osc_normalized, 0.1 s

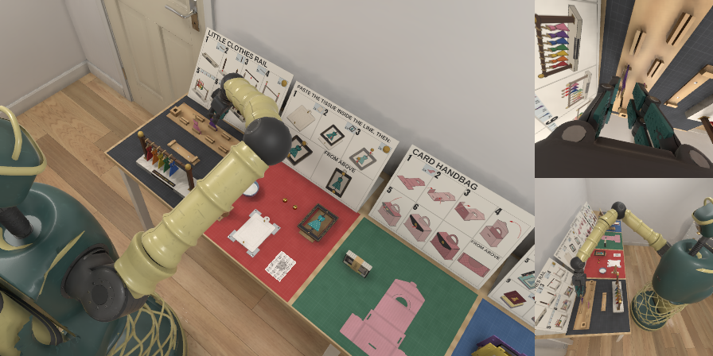R 815 0 100, 7 41 -91, -99 17 0, 24. Base. Camera -83 -691 1310, 51 26 -82, 50 -86 4

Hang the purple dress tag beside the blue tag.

[-0.003, 0.000, -0.056, 0.011, -0.003, -0.003, 0.57, 0.000, 0.000, 0.000]
